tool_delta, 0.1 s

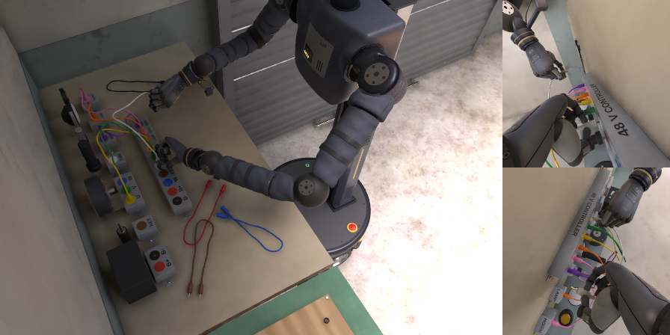R -347 1111 1050, -92 36 13, -14 0 -99, 1, tips 18 34 106, 20 56 108, 7 45 62, -11 43 56, -22 42 51. L -307 1147 827, -90 40 -17, 21 5 -98, 1, tips 17 -35 106, 18 -57 108, 6 -46 62, -10 -43 56, -22 -42 51. Base. Camera 1214, 0 82 57, 100 0 0

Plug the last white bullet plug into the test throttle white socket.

R500500500500500500499t501508496i501491495m500500500r500500500l500500500 L502501501500500500499t502487494i502512493m500500500r500500500l500500500
